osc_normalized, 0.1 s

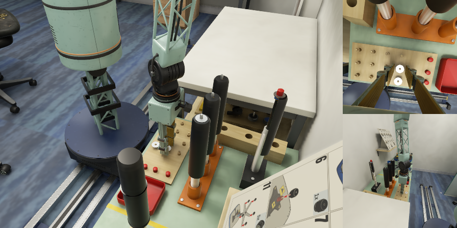R 105 -577 42, 0 0 -100, -78 -62 0, 42. Base. Camera -213 -1197 799, 36 67 -65, 88 -48 0

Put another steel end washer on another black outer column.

[0.000, 0.000, 0.000, 0.000, 0.000, 0.000, 0.73, 0.000, 0.000, 0.000]
